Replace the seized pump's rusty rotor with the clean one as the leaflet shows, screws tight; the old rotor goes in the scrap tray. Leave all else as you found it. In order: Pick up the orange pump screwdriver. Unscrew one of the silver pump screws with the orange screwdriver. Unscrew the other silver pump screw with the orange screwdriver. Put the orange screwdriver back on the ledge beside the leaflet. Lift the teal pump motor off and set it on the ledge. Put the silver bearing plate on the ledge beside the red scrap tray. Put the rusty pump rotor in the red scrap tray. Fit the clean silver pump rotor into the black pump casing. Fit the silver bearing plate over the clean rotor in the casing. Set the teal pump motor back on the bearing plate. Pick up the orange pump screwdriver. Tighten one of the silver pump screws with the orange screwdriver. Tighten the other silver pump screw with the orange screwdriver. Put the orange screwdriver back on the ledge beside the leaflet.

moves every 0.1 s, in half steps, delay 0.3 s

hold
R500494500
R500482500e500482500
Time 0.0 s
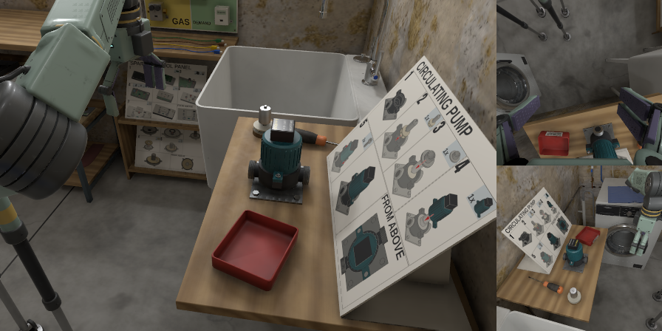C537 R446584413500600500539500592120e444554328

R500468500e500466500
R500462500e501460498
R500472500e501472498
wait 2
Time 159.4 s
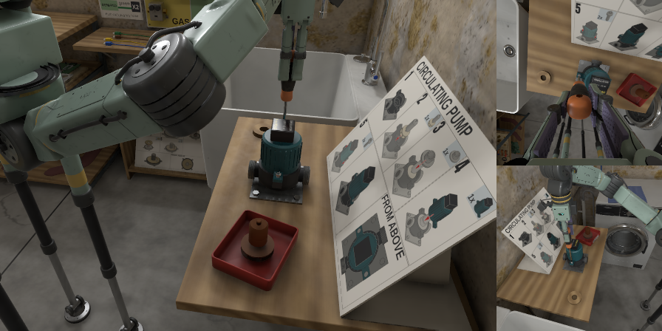C537 R521568421500600500528500404031e479549352

R500500500500380500500e498502499
R502500501500380500500e499500502
R502498501500380500500e500500500
R500500500500380500500e500500500
R500500500500378500500e500500500
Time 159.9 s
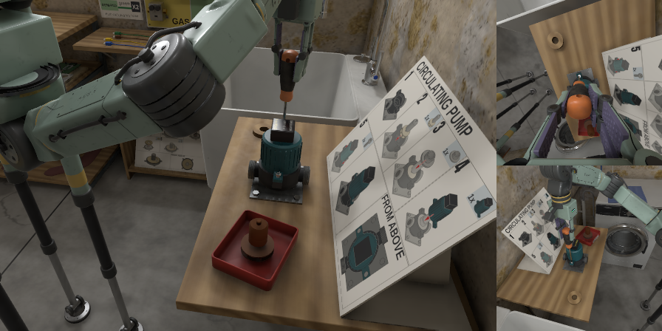C537 R521568421500600500598500480031e479549352

R500500500500376500500e500500500
R500498503500380500500e500500500
R499500502500378500500e500500500
R499502502500388500500e500500500
R500508500500428500500
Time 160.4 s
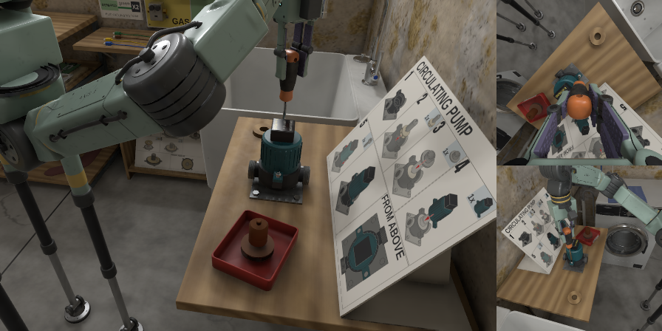C537 R521568421500600500555500583031e479549353

R500512500500478500500
R501510498500544500500
R501506498500592500500
R501506498500618500500
R500506500500622500500e470458496
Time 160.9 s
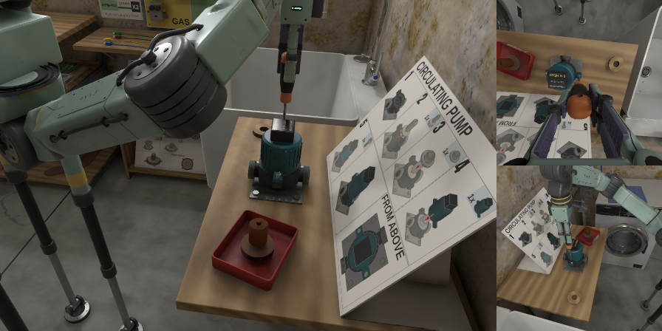C537 R521570421500600500517500599031e479549352

R500506500500622500500e476468499
R501506498500624500500e486482499
R501506498502626501500e498500496
R500506500502624501500e501504496
R500506500499622502500e503504500
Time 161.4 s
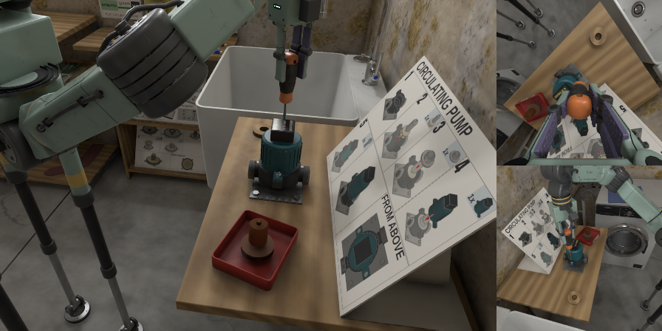C537 R521570421501600500594499534031e473541351

R500506500499622502500e503504500
R500506500502624501500e498500499
R500506500502622501500e501504498
R499506502502622501500e498500499
R499506502500624503500e501502498
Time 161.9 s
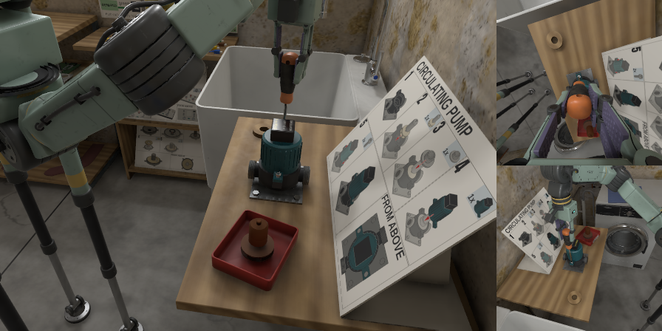C537 R521570421501600500574499433031e473541351

R499506502502624501500e506508499
R500506500502624501500e503502500
R502506501502622501500e503504500
R502506501502624501500e501502498
R502506501502624501500e501504498
